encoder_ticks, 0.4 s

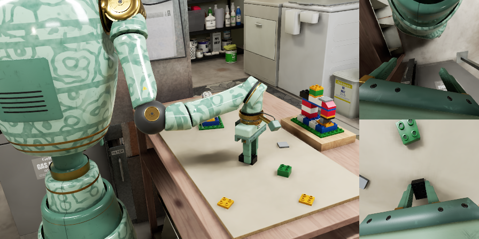R joints -27 8 77 102 78 -123 -81, -11 -586 782, 0 0 -100, -82 57 0, 30. L joints -1 3 -45 105 38 -121 86, 244 32 713, 0 0 -100, 0 100 0, 110. Torso joints 345. Base. Camera -903 -473 1321, 91 10 -41, 7 -99 -8
1736,2136,2923,3213,2930,653,1128,30,2038,2084,1531,3243,2482,674,3031,110,345,0,0,2048

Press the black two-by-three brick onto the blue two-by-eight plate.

1717,2159,2892,3324,3049,521,1393,20,2038,2083,1531,3244,2482,673,3031,110,345,0,0,2048
